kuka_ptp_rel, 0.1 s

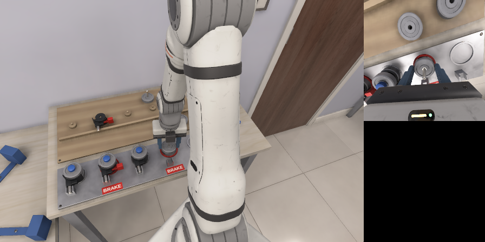R joints 31 22 138 0 20 9, 354 -179 924, 0 0 -100, -65 -76 0, 54. Torso joints 553. Base. Camera 50 155 1594, 39 -52 -76, -74 -66 6

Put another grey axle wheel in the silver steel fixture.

PTP_REL {A1 -0.01, A2 0.59, A3 0.03, A4 -0.01, A5 -0.62, A6 0.02}
GRIP(43.8)
